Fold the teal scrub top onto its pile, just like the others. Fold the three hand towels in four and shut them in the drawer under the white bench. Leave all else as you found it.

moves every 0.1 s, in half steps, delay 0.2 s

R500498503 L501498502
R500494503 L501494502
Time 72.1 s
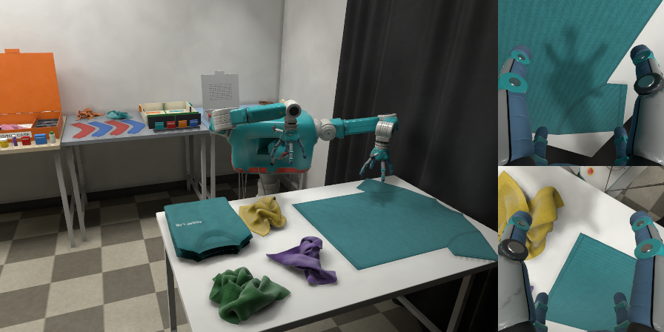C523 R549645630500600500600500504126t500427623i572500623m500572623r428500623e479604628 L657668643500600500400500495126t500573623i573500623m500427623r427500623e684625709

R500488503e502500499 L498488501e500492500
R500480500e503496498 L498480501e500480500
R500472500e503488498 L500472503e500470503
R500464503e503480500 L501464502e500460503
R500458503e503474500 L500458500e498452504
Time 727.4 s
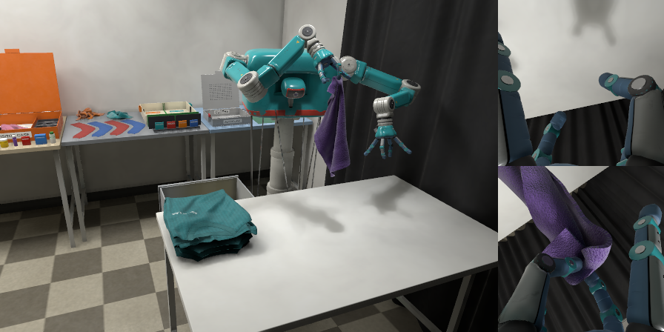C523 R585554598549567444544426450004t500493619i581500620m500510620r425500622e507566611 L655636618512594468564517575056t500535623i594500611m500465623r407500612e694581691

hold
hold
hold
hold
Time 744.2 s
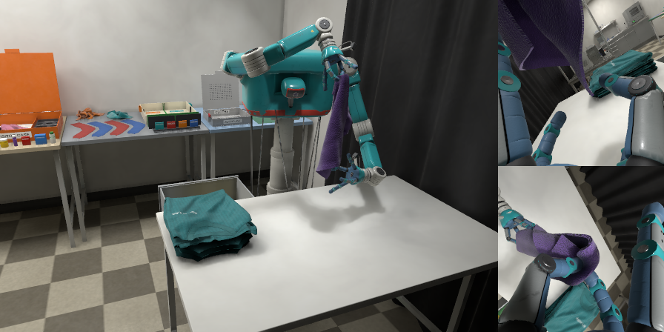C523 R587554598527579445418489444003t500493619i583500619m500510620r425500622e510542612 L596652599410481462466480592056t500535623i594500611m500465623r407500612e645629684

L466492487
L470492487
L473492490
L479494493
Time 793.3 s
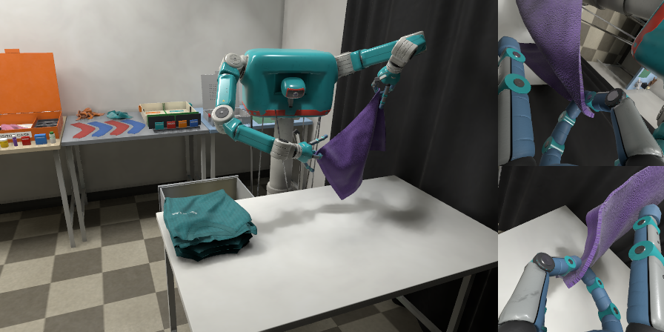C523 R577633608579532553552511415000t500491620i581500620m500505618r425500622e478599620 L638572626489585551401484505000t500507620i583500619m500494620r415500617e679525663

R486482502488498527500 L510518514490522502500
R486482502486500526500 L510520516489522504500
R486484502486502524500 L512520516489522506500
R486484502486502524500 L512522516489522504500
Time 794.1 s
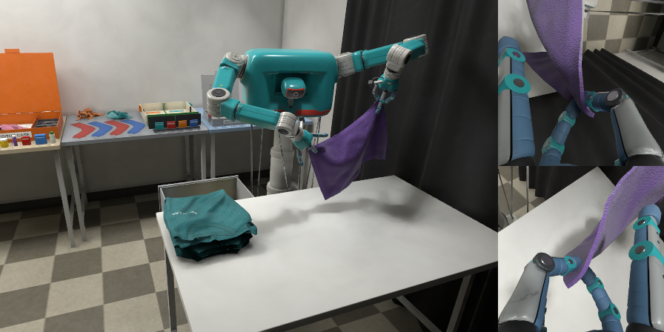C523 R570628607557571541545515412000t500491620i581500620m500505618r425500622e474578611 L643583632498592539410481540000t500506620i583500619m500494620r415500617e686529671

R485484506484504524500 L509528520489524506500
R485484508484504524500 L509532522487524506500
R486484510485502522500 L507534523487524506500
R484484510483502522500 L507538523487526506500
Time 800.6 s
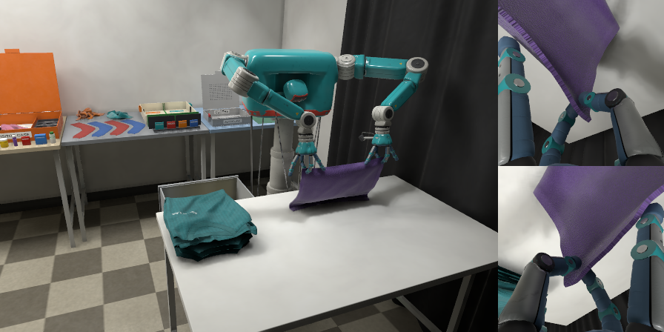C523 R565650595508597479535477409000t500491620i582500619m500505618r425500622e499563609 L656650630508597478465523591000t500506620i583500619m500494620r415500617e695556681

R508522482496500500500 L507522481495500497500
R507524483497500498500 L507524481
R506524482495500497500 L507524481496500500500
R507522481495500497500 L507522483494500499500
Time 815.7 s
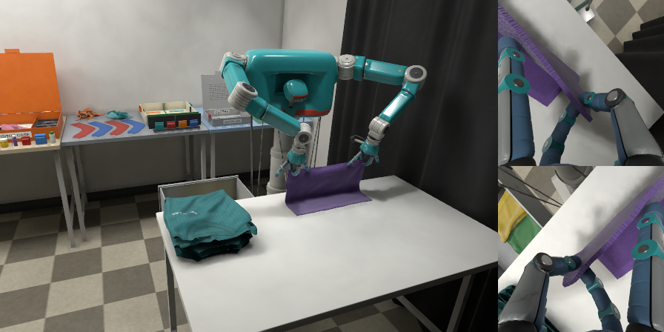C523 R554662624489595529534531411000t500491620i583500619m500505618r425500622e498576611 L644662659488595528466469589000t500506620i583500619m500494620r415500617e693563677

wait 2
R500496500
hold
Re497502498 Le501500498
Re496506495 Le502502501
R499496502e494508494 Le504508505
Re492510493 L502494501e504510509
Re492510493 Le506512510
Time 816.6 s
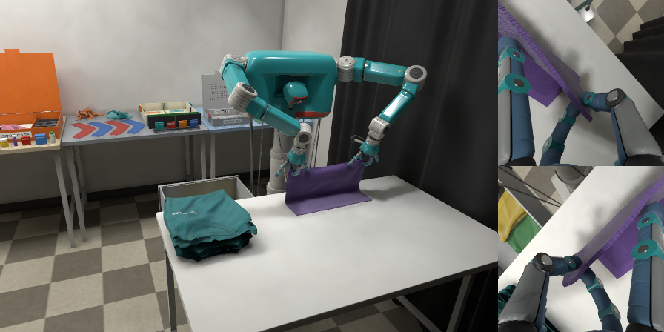C523 R554662624489595529534531411000t500491620i583500619m500505618r425500622e497577610 L644663659488595528466469589000t500506620i583500619m500494620r415500617e693564677

Re494512494 Le506514510
Re491514495 Le505516512
Re491516495 Le505516512
Re493514496 Le502516513
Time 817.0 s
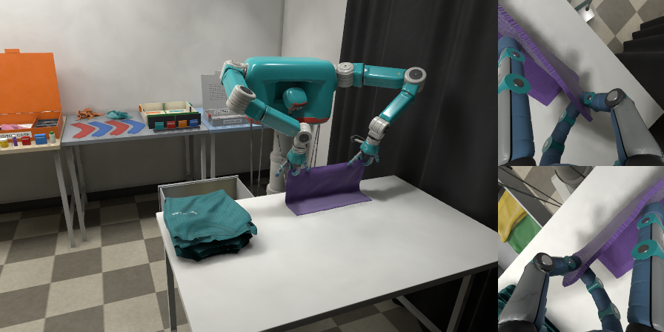C523 R554662624489595529534531411000t500491620i583500619m500505618r425500622e496579609 L645662658488595528466470589000t500506620i583500619m500494620r415500617e695566680

Re493512496 Le503516511
Re493512496 Le503514511
R499498502e493514496 Le503516511
R499498502e495514497 L499498502e503516511
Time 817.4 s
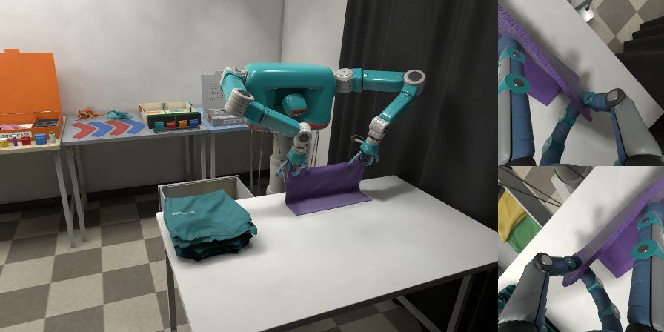C523 R554662624489595529534531411000t500491620i583500619m500505618r425500622e494582608 L645662658488595528466470589000t500506620i583500619m500494620r415500617e695570683

R499498502e495512497 Le501516510
Re495514497 Le502516513
Re495514497 L501500503e500518512
R499498502 Le499512506
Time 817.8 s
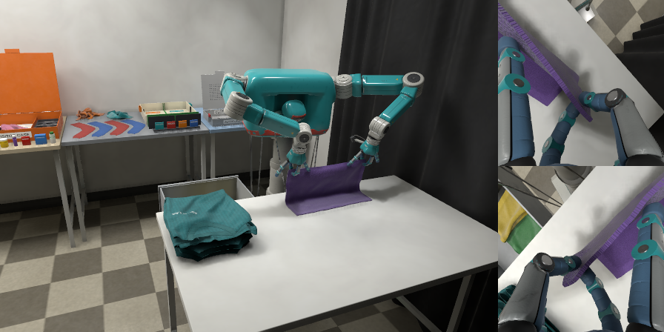C523 R554662624489595529534531411000t500491620i583500619m500505618r425500622e493585607 L644662659488595528466469589000t500506620i583500619m500494620r415500617e696573685

hold
hold
hold
hold
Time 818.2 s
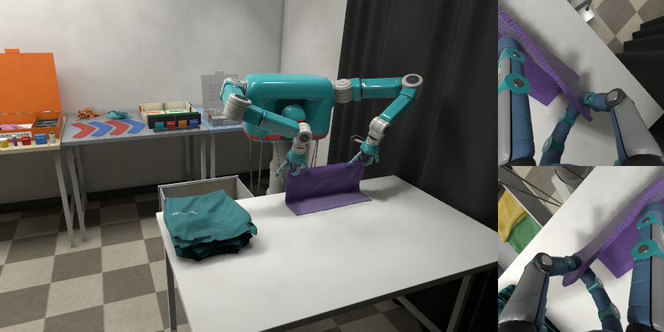C523 R554662624489595529535531411000t500491620i583500619m500505618r425500622e493586607 L644662659488595528466469589000t500506620i583500619m500494620r415500617e696574686

hold
hold
R501502498 L500502500
R502508497 L501506498
R504514493502500501500 L503512495503500499500
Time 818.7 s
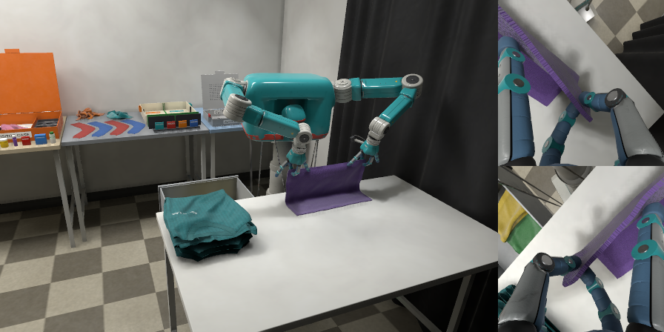C523 R554663624489595529534531411000t500491620i583500619m500505618r425500622e493586607 L644663659488595528466469589000t500506620i583500619m500494620r415500617e696574686

R503516490 L502516492
R505520487502500501500 L503522490502500501500
R505524487502500501500 L504524489502500501500
R506526485503500502500 L504524489504500500500
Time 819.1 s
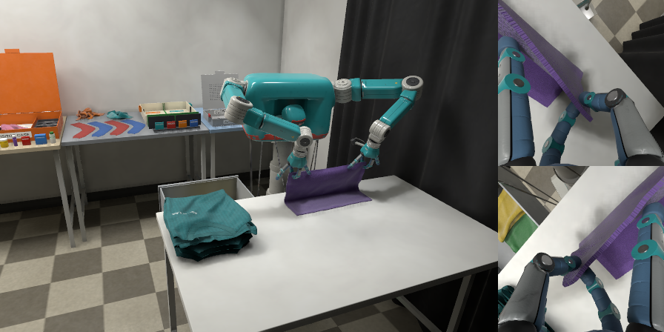C523 R555667622489595530534532412000t500491620i583500619m500505618r425500622e494590608 L645667657488595530466468588000t500506620i583500619m500494620r415500617e695577683

R505526484 L504524486
R505526484502498501500 L504526486503500502500
R507524483503498502500 L505524487
R507524483 L505524487502500501500
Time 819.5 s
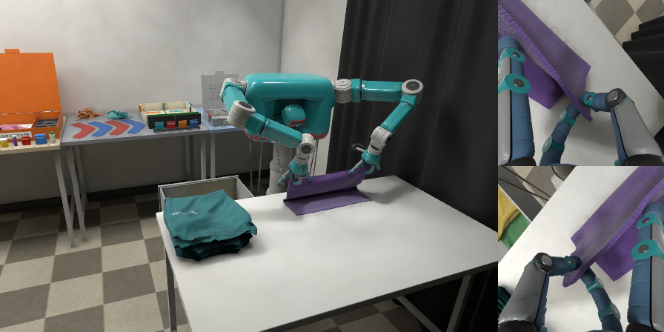C523 R556673618487594532534534413000t500491620i583500619m500505618r425500622e497595608 L646672654487594533466465587000t500506620i583500619m500494620r415500617e694581679

R507524483502500501500 L505524487504500500500
R506524482504500500500 L504524489
R506522482 L504524489503500502500
R506524485503500502500 L505524487503498502500
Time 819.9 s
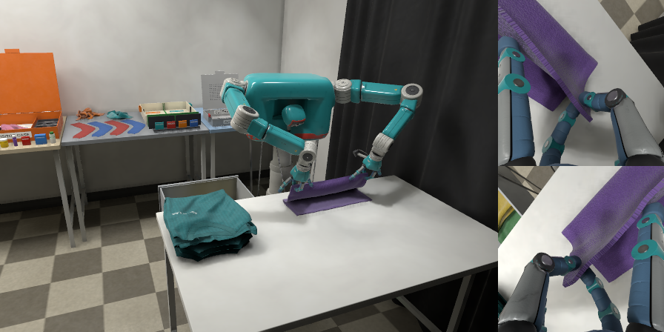C523 R558678614486593535534537414000t500491620i583500619m500505618r425500622e501600610 L647678651487593535466463586000t500506620i583500619m500494620r415500617e693585675

R507524483503498502500 L504524486503498502500
R507524483503498502500 L505524487503500502500
R507524483503500502500 L505524487503500502500
R507524483503500502500 L505524487504500500500
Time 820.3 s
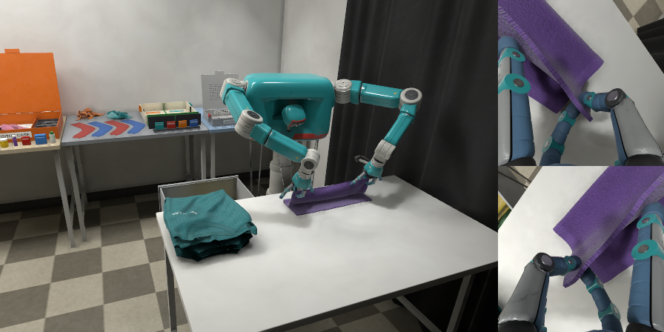C523 R560684611485591538534541415000t500491620i583500619m500505618r425500622e506605613 L648684648485591538466460585000t500506620i583500619m500494620r415500617e691589672

R506524485503500502500 L504526489504500500500
R504526489 L503528490503500502500
R503526490502498501500 L502528492
R502526492502498501500 L500524496502500501500
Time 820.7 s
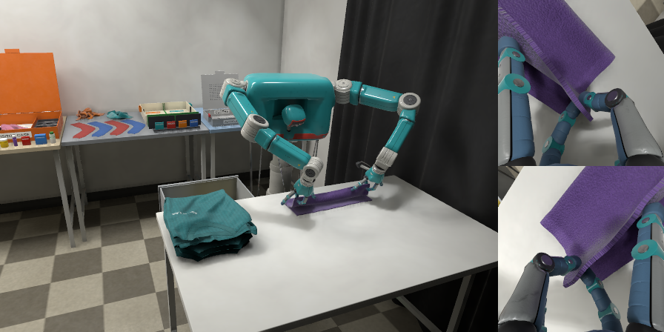C523 R561690607484590540534544416000t500491620i583500619m500505618r425500622e512610617 L649690645484590541466456583000t500506620i583500619m500494620r415500617e689594668

R503522495502500501500 L502522497502500501500
R501516498 L501516498
R500510500 L500510500
R500504500500500500500 L500504500500500500500
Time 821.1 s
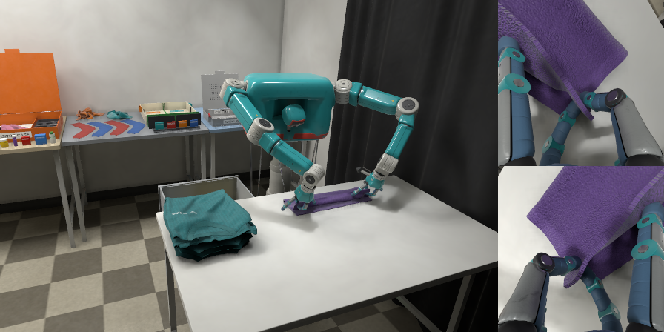C523 R561695606483589542534545417000t500491620i583500619m500505618r425500622e518615621 L650695644483589542467455583000t500506620i583500619m500494620r415500617e687598667

hold
hold
hold
hold
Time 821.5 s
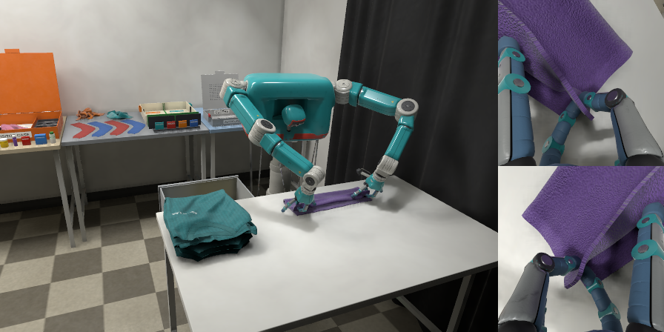C523 R561696606483589542534545417000t500491620i583500619m500505618r425500622e519616622 L650696644483589542467455583000t500506620i583500619m500494620r415500617e687599667

R500498500t500517489i503500498m500480485r499500499 Lt500485489i503500498m500524480
R501496498t500509494i504500497m500490493r492500496 L501496498t500492495i504500497m500514490r496500497
R502496497t500495501i509500493m500507503r485500492 L502496497t500508501i509500493m500495500r495500496
R502496497t500491502i508500494m500513505r485500491 L502496497t500510503i508500494m500490503r490500492
R501496498t500485503m500520506r489500492 L502498497t500517503m500482503r491500492
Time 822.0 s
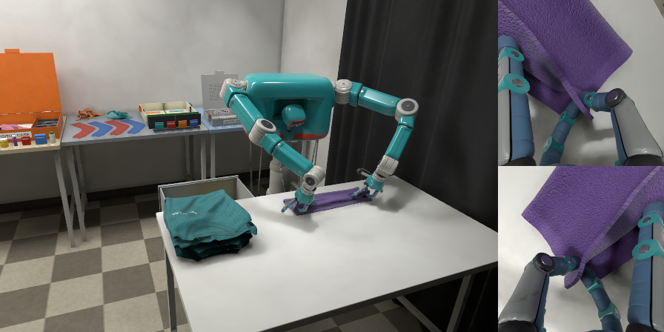C523 R562696605483589542534545417004t500489621i586500617m500506618r415500617e520616623 L650696643483589542467455583003t500509620i586500617m500493620r412500615e687599666

R501496498t500488502i506500495 L502496497i506500495r493500494
R503498495498500499500t500494501i504500497m500509501r495500496 L501496494498500499500t500507501i504500497m500490501
R505498491495500497500m500503500 L502498492495500497500m500497500
R505498487490500497500t500501500 L505500487490500497500
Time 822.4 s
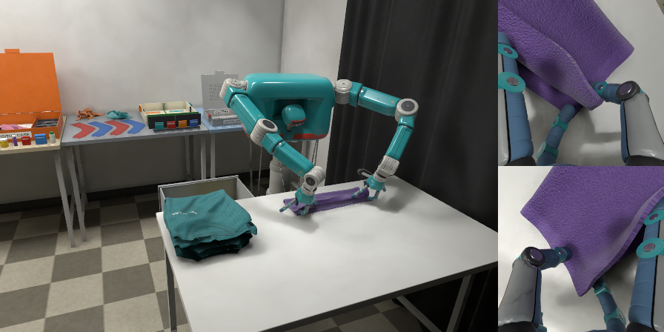C523 R562696604483590541534544417033t500476623i590500614m500523623r409500613e521616624 L650696642483590541466456583033t500523623i590500614m500477623r404500609e687599666

R506498482487500495500i503500497r497500497 L507498483487500495500i503500497
R508498479483500493500i503500497r497500497 L508498479483500493500i503500497
R508498475482500492500i503500497 L508498475481500493500i503500497
R509498473482500492500i502500498r498500498 L508498475481500493500i502500498
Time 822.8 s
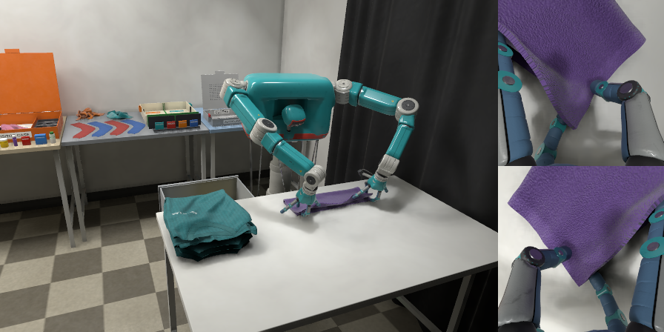C523 R564696600487593533535536414033t500477623i591500613m500523623r407500611e519614622 L652696638487593533465464587032t500523623i591500613m500477623r404500608e687598666

R511498474481500493500i503500498 L510498476482500492500e501488498
R510496476481502493500e489482487 L510498476482500492500e501488498
R510494476482500492500r498500498 L508494475481500493500i504500497e503488502
R508490479483500493500i503500497r496500496 L508490479482500494500
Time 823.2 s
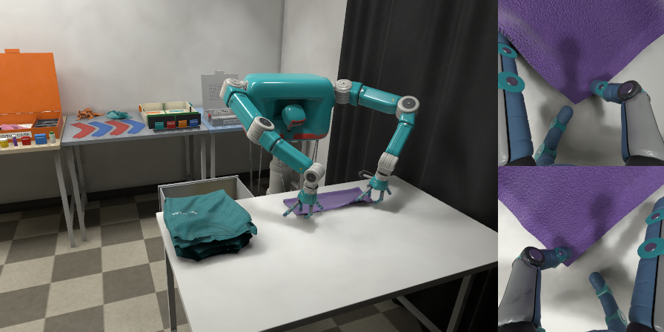C523 R566696594492598520536522409033t500477623i591500613m500523623r408500612e517612619 L654696632493598520463479591032t500523623i590500614m500477623r404500608e688596666

R507482483485500494500i503500497 L507482483485500494500
R504474489489500496500i503500497 L504474489489500496500i503500497
R501470494490500497500t500496500i502500498m500504500 L504470493490500497500t500504500i503500497m500496500
R501468498493500496500t500491500m500509500 L502468497t500509500i503500497m500491500
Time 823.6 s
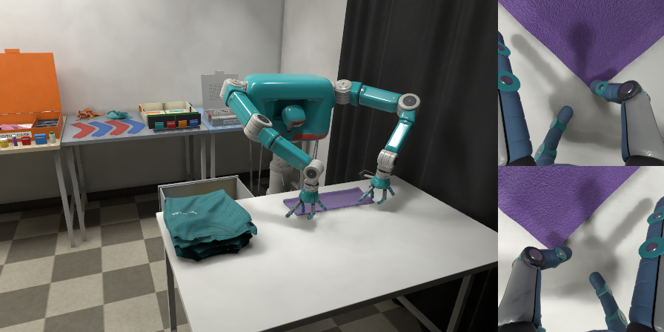C523 R568693589496599509537510408033t500477623i591500613m500523623r408500612e513607616 L656693627497600509463490592032t500523623i593500611m500477623r404500608e689593668

R499468502495500497500m500508500 L500466500497500498500i502500498
R499466502 L498466503497500498500
R500466504497500498500i504500497 L498468503496500500500
R500466504496500500500 L500466504496500500500i502500498
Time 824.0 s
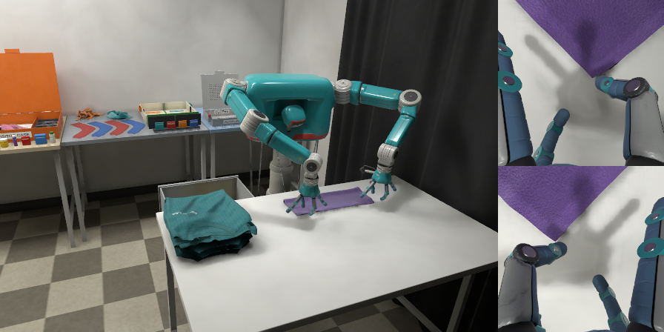C523 R568686589498600505537505407049t500469623i590500614m500531623r408500612e509602613 L656686627498600505463495593049t500532623i592500612m500469623r404500608e690588670

R499466506496500500500 L499466506497500498500i504500496
R496468507i503500497e491470492 L498468508497500498500
R496468507497500498500i503500497 L498468508497500498500
R498470508i503500497 L498470508497500498500
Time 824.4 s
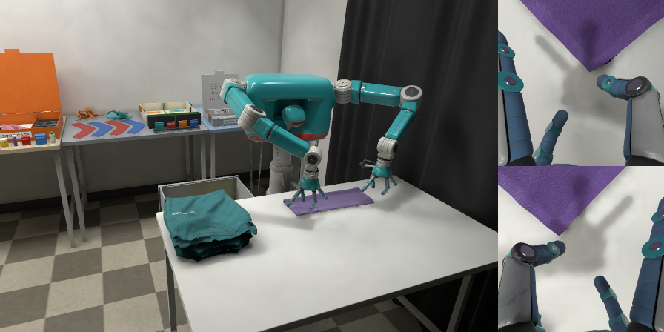C523 R568680590499600502537502407050t500468623i593500611m500532623r408500612e507596611 L656680628499600502463497593050t500532623i592500613m500468623r404500608e692584673

R497474510498500499500i502500498 L497474510
R496480507 L498480508498500499500
R499486506498500499500 L497486505
R500492504i502500498
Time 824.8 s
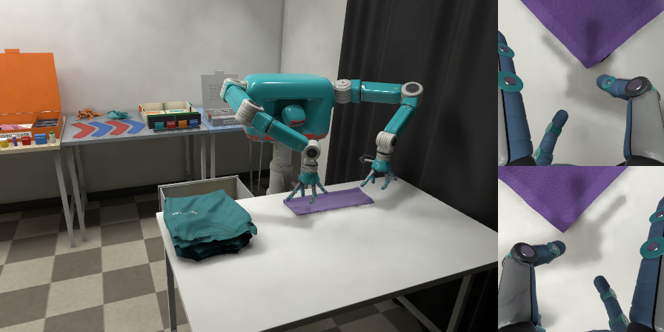C523 R567675591500600500537500407050t500468623i592500612m500532623r408500612e504591610 L655675629500600500463500593050t500532623i592500612m500468623r404500608e693581676

Ri502500498
Ri502500498
hold
Rt500496500m500504500 L501498503500502500500t500502500m500497500
R495496501500498500500t500492500m500508500 L500496504499506502500
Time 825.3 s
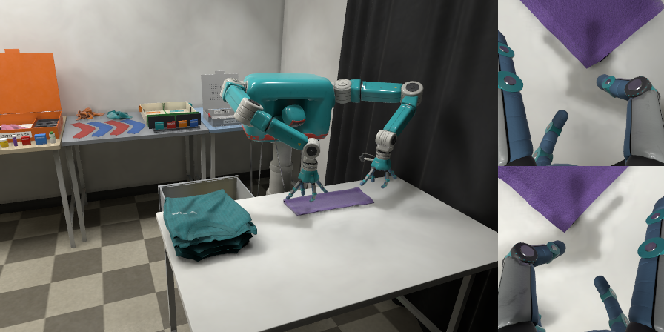C523 R567674591500600500538500407050t500468623i590500614m500532623r408500612e504591609 L655674629500600500463500593050t500532623i592500612m500468623r404500608e693581676

R487492502500494500500t500493500 L499496506499510502500m500498500
R480488502500490500500 L497498510499516502500
R476486502500486500500 L495498513498522499500
R470484503500482500500 L494498515497526501500
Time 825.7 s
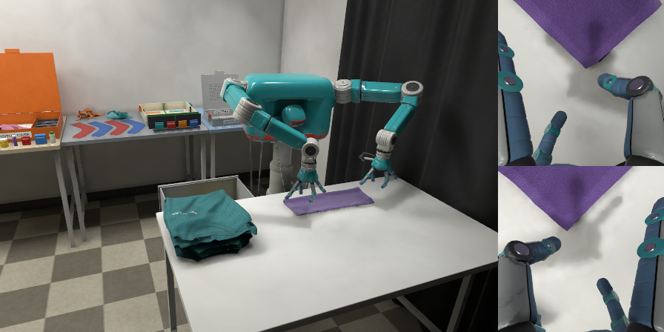C523 R565673591500600500541500409064t500461623i590500614m500538623r408500612e501590609 L655674630499600500469500595054t500534623i592500612m500466623r404500608e693581677

R465482505500480500500 L493498517499530502500
R462480506500480500500 L494498518499532502500e499494502
R460480505500480500500 L494498518499532502500
R460482505500480500500 L493498517499532502500
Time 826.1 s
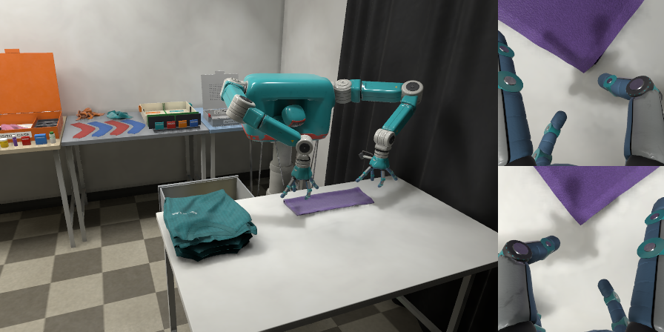C523 R558670592500600500553500415065t500461623i590500614m500539623r408500612e494586607 L654675633499600499491501600054t500534623i592500612m500466623r404500608e694580678

R459482506500480500500 L493500517499532502500
R459482506500480500500e464478498 L494500515497532501500
R458482505500480500500 L493500517497532501500
R457482507500480500500 L493500517499530502500
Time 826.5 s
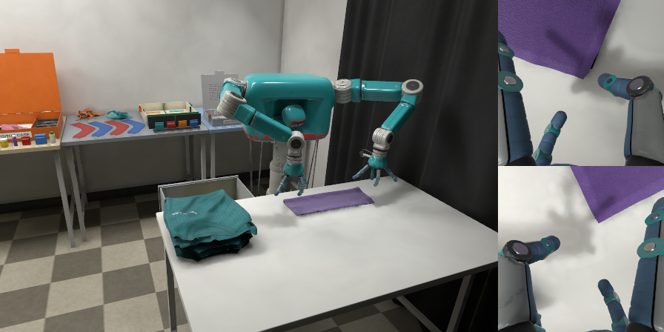C523 R549667593501600500566500425065t500461623i590500614m500539623r408500612e485582607 L652675636497600498515502599054t500534623i592500612m500466623r404500608e694579680

R455484509501480503500t500498500m500502500 L493500517499530502500t500502500m500498500
R457482507499480502500 L493500517499532502500
R457482507500478500500t500498500m500502500 L493500517499532502500
R455482509500478500500 L493502517497530501500
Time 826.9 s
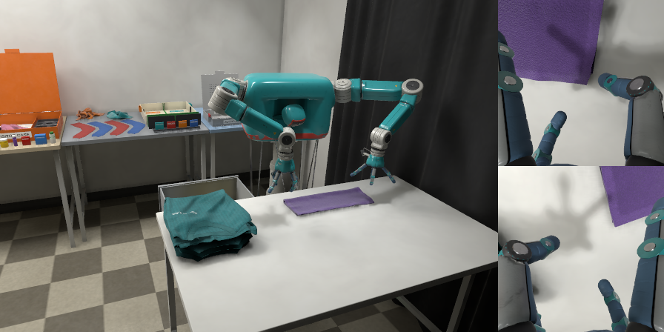C523 R540664594500600500576500435067t500460623i590500614m500540623r408500612e476578607 L650675639496600498537503593057t500535623i592500612m500465623r404500608e695579681

R454484510500476500500 L493504517497532501500
R452484511500474500500 L493508517497532501500
R452482511502474501500 L494510515497530501500
R451482513502476501500 L491512516497532501500
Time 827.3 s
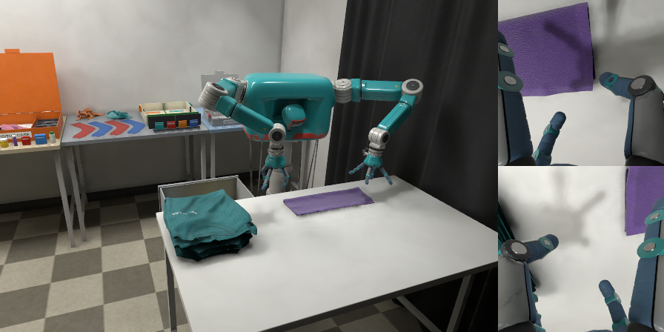C523 R528660596500600500588500452069t500459623i590500614m500541623r408500612e466575609 L649677643495600498560505580058t500536623i592500612m500464623r404500608e695580682

R451482513500476500500e455482518 L491514516497532501500
R448484514500474500500e456478520 L491516516497532501500
R448482514500474500500 L493518517497532501500e498504492
R447482515500476500500 L493518517497532501500e498506492
